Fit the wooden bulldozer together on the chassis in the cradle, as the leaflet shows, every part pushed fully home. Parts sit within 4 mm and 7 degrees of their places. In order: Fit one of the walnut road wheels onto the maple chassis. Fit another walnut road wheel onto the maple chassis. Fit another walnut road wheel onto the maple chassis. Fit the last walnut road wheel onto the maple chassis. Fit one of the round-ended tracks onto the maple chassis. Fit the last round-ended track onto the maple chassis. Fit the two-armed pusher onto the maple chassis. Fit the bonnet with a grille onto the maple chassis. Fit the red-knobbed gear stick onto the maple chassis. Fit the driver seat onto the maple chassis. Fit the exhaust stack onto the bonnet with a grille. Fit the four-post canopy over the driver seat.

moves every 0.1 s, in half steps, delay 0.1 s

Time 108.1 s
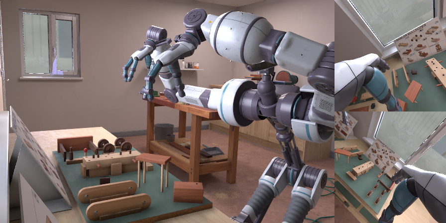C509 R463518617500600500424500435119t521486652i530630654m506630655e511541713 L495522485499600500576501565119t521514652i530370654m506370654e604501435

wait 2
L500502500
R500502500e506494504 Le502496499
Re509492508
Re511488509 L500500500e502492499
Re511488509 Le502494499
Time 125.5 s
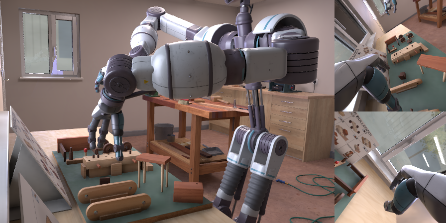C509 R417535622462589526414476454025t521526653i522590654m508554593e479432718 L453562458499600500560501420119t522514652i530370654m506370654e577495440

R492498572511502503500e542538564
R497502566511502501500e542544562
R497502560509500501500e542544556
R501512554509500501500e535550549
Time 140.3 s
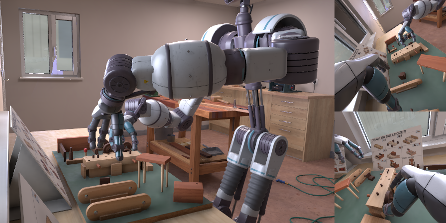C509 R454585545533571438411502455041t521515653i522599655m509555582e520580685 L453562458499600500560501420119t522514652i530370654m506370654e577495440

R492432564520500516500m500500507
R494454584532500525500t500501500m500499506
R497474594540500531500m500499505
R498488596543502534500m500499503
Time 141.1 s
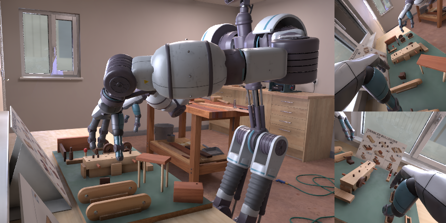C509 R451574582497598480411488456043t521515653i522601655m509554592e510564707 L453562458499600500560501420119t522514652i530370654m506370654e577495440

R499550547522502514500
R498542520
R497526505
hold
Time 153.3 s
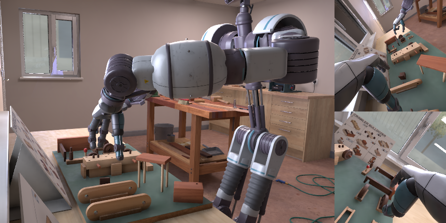C509 R423584601477597487414474456043t521515653i521601655m509554593e486512729 L453562459499600500560500420119t522514652i530370654m506370654e577495440

hold
hold
hold
R497520497502500499500
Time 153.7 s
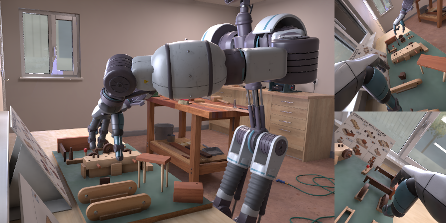C509 R423584601477597487414474456043t521515653i521601655m509554593e486512729 L453562458499600500560500420119t522514652i530370654m506370654e577495440

R494540496
R496548495
R495544497
R497534497501500502500
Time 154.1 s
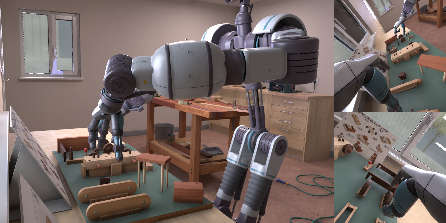C509 R422593600478597488414475456043t521515653i521601655m509554593e486517727 L453563458499600500560500420119t521514652i530370654m506370654e577495440

R497526499
hold
R500504500
hold
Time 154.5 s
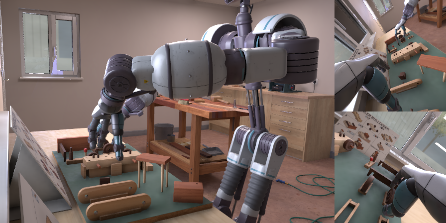C509 R422597600477597488414474456043t521515653i521601655m509554593e486519726 L453562458499600500560500420119t521514652i530370654m506370654e577495440

hold
Rt500502500i500498500
R500502500t500506500i500495500
Rt500509500i500492500
Rt500504500i500495500
Rt500503500i500495500
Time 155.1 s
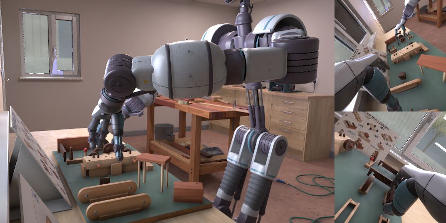C509 R422597600477597488414474456034t521521653i521596655m509554593e486519726 L453562458499600500560500420119t521514652i530370654m506370654e577495440

Rt500503500i500495500
hold
Rt501505499i501494499
Rt502520497i503479496m500500497
R500496500t503534491i505466490m500499496e496492499
R500478500t503537490i506464489
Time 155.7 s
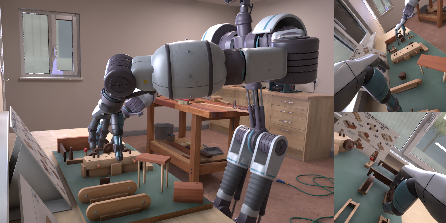C509 R422597600477597488414474456029t522523653i522591654m509554590e486519726 L453562458499600500560500420119t521514652i530370654m506370654e577495440

R503458495m500500496
R515444474t502532492i505468491m500500496
R528434451501500497500t502528494i504472493m500500496
R538434430t502522496i503477495m500500496
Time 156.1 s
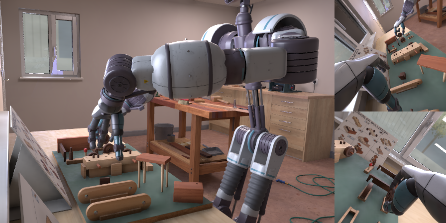C509 R424588596477597488414474456028t521524653i522591654m509554586e485517726 L453562459499600500560500420119t522514652i530370654m506370654e577495440

R543438420503500497500t501518497i502482497m500500496e463520445
R546442417503500497500t501514498i501485498m500500496e457524434
R546442415503500497500t501512498i501488498m500500496e459528427
R550448416503500495500t501511498i501489498m500501497e460532418
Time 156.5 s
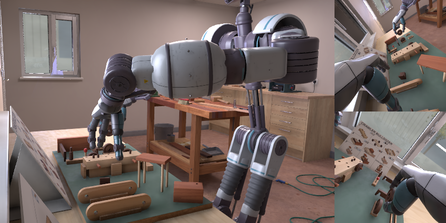C509 R433574580479597489413477456029t521523653i522591655m509554581e477521715 L453562458499600500560500420119t521514652i530370654m506370654e577495440

R547442415503500495500t501509499i501491499e458528411
R549448414t501510499i501490499m500502499e457526403
R549450412503500497500t502515498i502485498e460524398
R549452412503500495500t501517497i502484497e463520390
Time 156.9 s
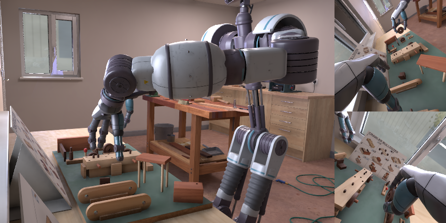C509 R445561559483598491413480455031t521523653i522591655m509556579e467528691 L453563458499600500560500420119t522514652i530370654m506370654e577495440

R549456412503498495500t501514498i502485497e468516384
R550466410503498497500t501512498i502488497e473518380
R553474406503500497500t501511498i502489498e480516376
R555492406503500495500t501512498e491518379
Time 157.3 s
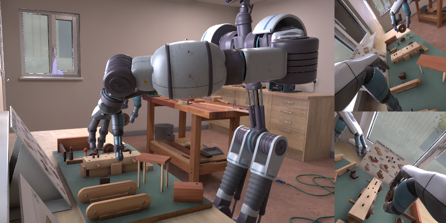C509 R454554542486599492413484454031t522523653i522591655m509556579e462531672 L453562458499600500560500420119t522514652i530370654m506370654e577495440

R551512407t501518497i502483497e503524387
R548544417501500497500t502526495i503476495e513532407
R540566430501500497500i503475494
R530586450
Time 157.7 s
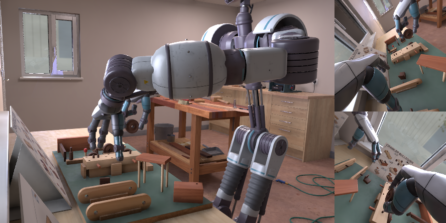C509 R465560523489599494412487454030t522523653i522591655m509556579e462536648 L453563458499600500560500420119t522514652i530370654m506370654e577495440

R522600465t502523495i503477495e527544480
R514604478499498498500t502521496i503479496e527540497
R506600487t502520496i503480496e525536506
R503580495498500501500t501519497i502481497e523528511
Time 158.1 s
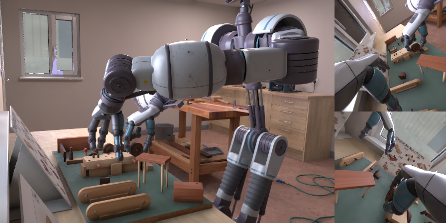C509 R469581516490599495412489454030t522524653i522591655m509556579e467545641 L453562458499600500560500420119t522514652i530370654m506370654e577495440

R502556499t501518497i502482497e516520511
R501528502t501517497
Rt501515498i502484497
Rt501513498i502487498
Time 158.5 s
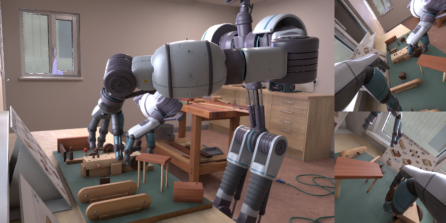C509 R470591515489599495412488454030t522523653i522591655m509556579e471550643 L453562458499600500560500420119t521514652i530370654m506370654e577495440

Rt501511498i502488498
Rt500510498i501489498
Ri501490498
Rt501513498i501487498
Rt501519497i502483497
Rt502524495i503477495
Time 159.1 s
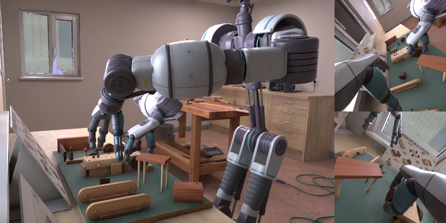C509 R470591515489599494412488454030t521523653i522591655m509556579e471550643 L453562458499600500560500420119t522514652i530370654m506370654e577495440

R501504502i503478495
R501506504503502501500t502522496
R500506506t502520497i503480496
R500502506t502519497i503481496
R498500507t501518497
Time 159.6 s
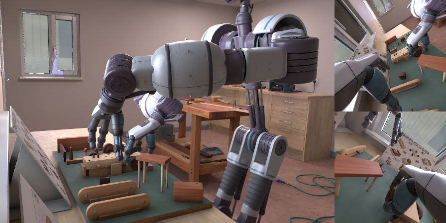C509 R470592516489599495412488455030t522523653i522591655m509556579e471550643 L453562458499600500560500420119t521514652i530370654m506370654e577495440

R496500508t501517497i502483497
R496500508t501516497i502484497
R496502508i502485497
R494500508t501515498
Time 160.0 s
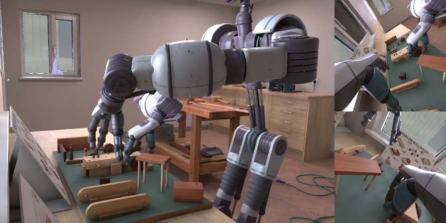C509 R469592518489599495412488454030t522523653i522591655m509556579e471550645 L453562458499600500560500420119t522514652i530370654m506370654e577495440

R495500510
R495500510t501517497i502484497
R495500510t501519497i502483497
R495500510
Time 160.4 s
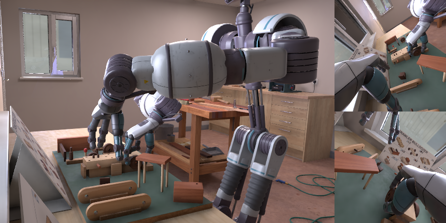C509 R468592520489599495412488454031t522523653i522591655m509556579e471550647 L453562458499600500560501420119t522514652i530370654m506370654e577495440

R495500510
R495500510t501518497
R494500508t501517497i502483497
R494500508t501516497i502484497
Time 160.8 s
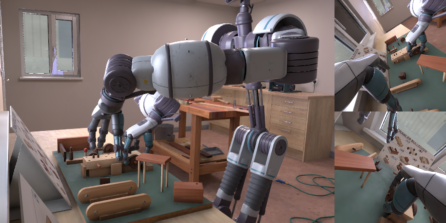C509 R467592522489599495412488454030t521523653i522591655m509556579e471549650 L453562458499600500560501420119t521514652i530370654m506370654e577495440

R494500508i502485497e494494506
Re495494504
R499500503
Rt501517497i502483497
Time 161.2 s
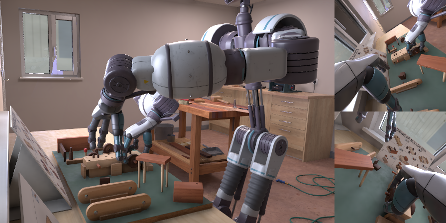C509 R466592523489599495412488454030t522523653i522591655m509556579e470549651 L453562458499600500560500420119t522514652i530370654m506370654e577495440

Rt501519497i502482497
Rt501514498i502486498
Rt500505499i500495499
Rt500499500i500500499
R500498500i500501500
Rt500499500
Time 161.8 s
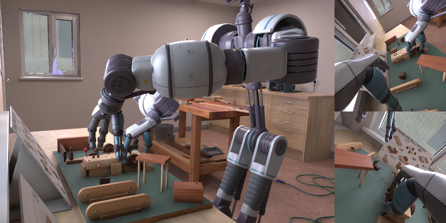C509 R466592523489599495412488455032t521522653i522592655m509556579e470549651 L453562458499600500560500420119t521514652i530370654m506370654e577495440

Rt500499500i500501500
R500496500t500497500i500502500
R503474495t500493500i500507500m500499504
R504448492i500508500m500498508
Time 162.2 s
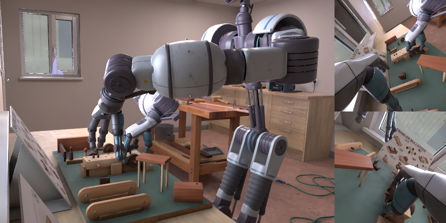C509 R466591523489599495412488454035t521519653i522594655m509556579e470548651 L453562458499600500560500420119t521514652i530370654m506370654e577495440

R501422496t500496500i500506500m500498509e479472482
R494410508t500499500i500502500m500499509e472462492
R479420539499502503500m500500506e476462529
R464444569499502504500m500501504e483466569
